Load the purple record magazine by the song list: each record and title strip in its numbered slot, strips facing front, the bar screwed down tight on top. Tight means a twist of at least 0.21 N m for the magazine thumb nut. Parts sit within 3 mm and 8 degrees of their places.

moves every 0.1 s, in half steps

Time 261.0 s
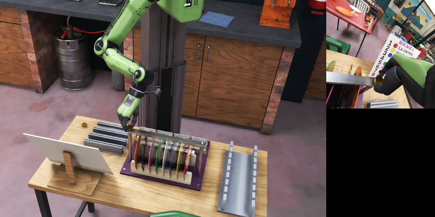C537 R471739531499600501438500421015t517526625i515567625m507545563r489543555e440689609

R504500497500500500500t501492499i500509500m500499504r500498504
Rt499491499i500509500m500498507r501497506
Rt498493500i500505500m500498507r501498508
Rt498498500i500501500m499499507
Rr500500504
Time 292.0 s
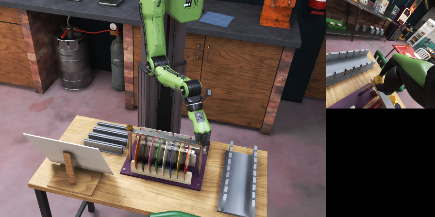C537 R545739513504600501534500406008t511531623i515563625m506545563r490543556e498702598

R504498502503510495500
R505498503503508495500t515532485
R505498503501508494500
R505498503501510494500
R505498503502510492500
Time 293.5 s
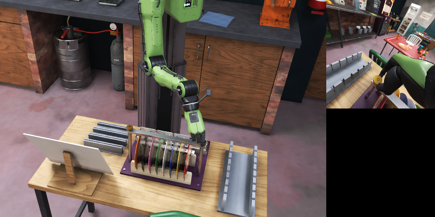C537 R545739513522598503509501400007t511532623i516563625m506545563r489543555e495703599

R506498501500510491500
R506498501500510491500t518532485
R506498501500510491500
R506498501500510491500
R507498499500510491500
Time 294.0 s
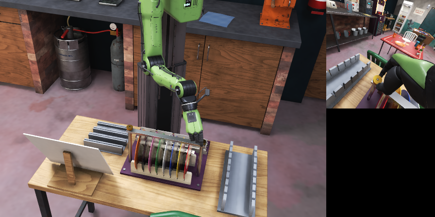C537 R544739513528596501501500400007t512532623i516563625m506545563r489543555e494704601

R509498500499506493500
R509498500
hold
hold
R504500500500500500500
hold
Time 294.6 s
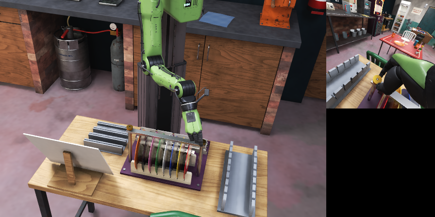C537 R544740513531595499498500400007t513532623i516563625m506545563r489543555e493704602

R506500501
hold
Rt513526490i505474489
R509498500t506510497i501490497
R512498499501502498500t500499500i501501500
Rt501498500i501502500
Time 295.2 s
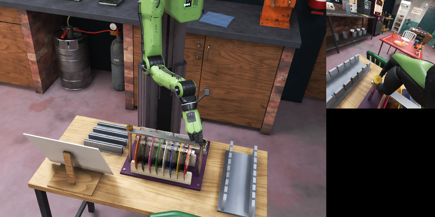C537 R545739513531595500498500400009t511531623i515565625m506545563r489543555e493704602

Rt502497500i500503500
R505498498t503497500i500503500
Rt504490501i500510500m500499505r500498504
Rt504490501i500508500m500499506r500499505
R497500501i500505500m500500506r501499505
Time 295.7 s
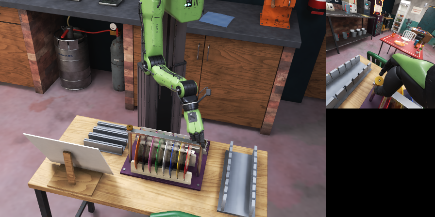C537 R546739513531595500498500400024t514521624i515574626m506544567r489542558e494704601

Rt501498500m500500506r501499506
Rm500499505
Rm500499504r500499505
R502500501
R502498501m500500501
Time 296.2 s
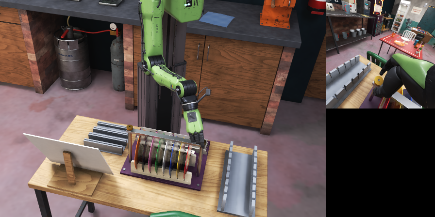C537 R545739513531595500498500400026t515518624i515575626m506544573r490540565e494704602

R502496501
R502490501498500499500
R502486501
R502490501
hold
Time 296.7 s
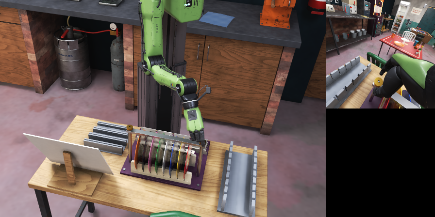C537 R546737513532595499498500400026t515518624i515575626m506544574r490540566e494704602

hold
R500500500
hold
hold
hold
R498500499
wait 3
R505500498499470526500t500502500i500497499
R510500498495438548500t501510499i501490498m500500499r500500498
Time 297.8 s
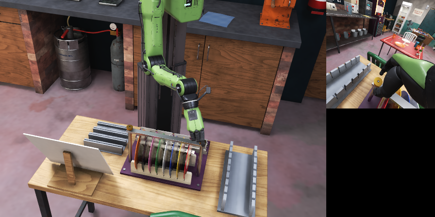C537 R545737513530596500500500400026t515518624i515575626m506543574r490540566e495704600

R512500499488426554500t500503500i500496500m500500501r500500499
R510504502484428548500t501511498i501489498m500500498r500500498
R506506505478430543500t499497501i499504501m500500501r500500501
R506508507477438535500
R504510506485464522500t499494501i499508501
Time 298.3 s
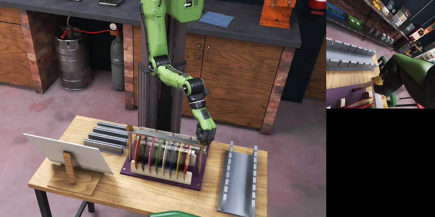C537 R546738513484598486566500424018t515524624i515570625m506543574r490540565e500703599

R501510503495488506500
Rt500499500i500501500
R500502500500500500500
hold
hold
Rt500506500i500496500
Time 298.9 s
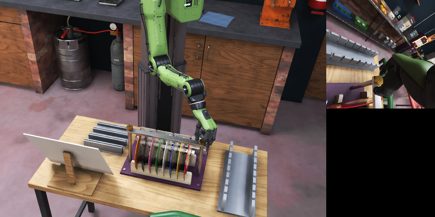C537 R546739513482597483570500428022t515521625i515573625m506543574r490540566e500703600

hold
Ri500496500
Rt500505500i500496500
Rt500505500i500496500
Rt500505500i500495500
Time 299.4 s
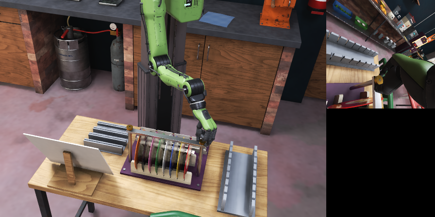C537 R546739513482597483570500428013t515528625i515567625m506543574r490540566e500703600

Rt500501500i500495500
Rt501513496i501488497m500500499r500500499
Rt503526490i504477491m500500497r500500497
Rt504536484i506468485
R500500500502504496500m500500497r500500497
R501500498506514492500i505468485m500500497r500500497
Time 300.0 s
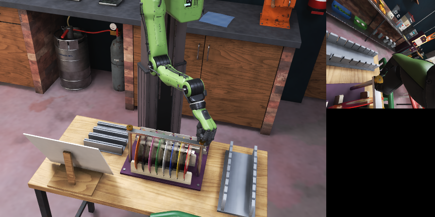C537 R546739513483597484568500426009t515530624i515565625m507544571r490541562e500703600

R500500496510520489500m500500497
R500498496510520489500m500500497r500500497
R499498497508520488500
R499500497508522488500m500500497r500501497
R497500496507518490500
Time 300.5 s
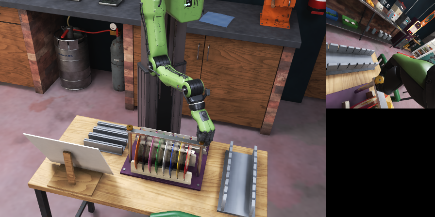C537 R546739513492600495552500415009t511530624i516564625m507544567r490541558e500702598

R499498497505512494500t509535484m500500497r500501498
R499498497503508495500
R497500496502508496500m500501498r500501498
R499500497502508496500
R499500497502508496500t511535484m500501498r500501499
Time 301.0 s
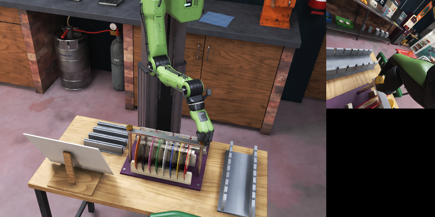C537 R546739513496600498546500411009t510530624i517564625m507544564r490542556e500702597

R499500497502508496500
R497500496502508496500
R497500496502508496500t513535484
R499500497502508496500
R498500499502508496500
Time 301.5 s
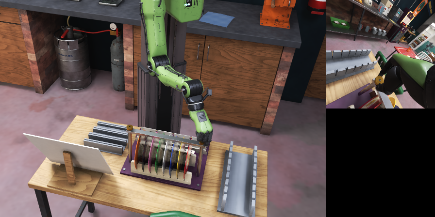C537 R546739513500600500539500408009t510530624i517564625m507545562r490543556e499702597

R496500498502508496500t514535484
R497500496502508496500
R497500496502508496500t515535484
R496500498503508495500
R496500498503508495500t516536484
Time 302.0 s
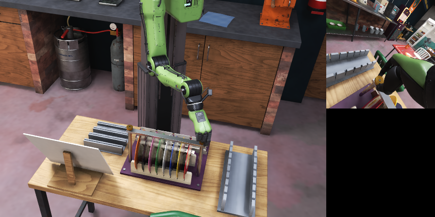C537 R546739513504600501534500406009t510530624i517564625m507545562r490543556e499702598

R496500498503508495500
R496500498501508494500t517536483
R496500498501508494500
R496500498503508495500
R497500496502508496500t518536483i504469486
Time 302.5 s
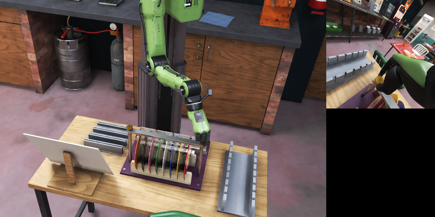C537 R546739513508600502528500404009t510531624i517564625m507545562r490543556e498703598

R497500496502508496500
R496500498503510495500
R496500498501510494500t519536483i505470487
R496500498501508494500
R495500497502508496500
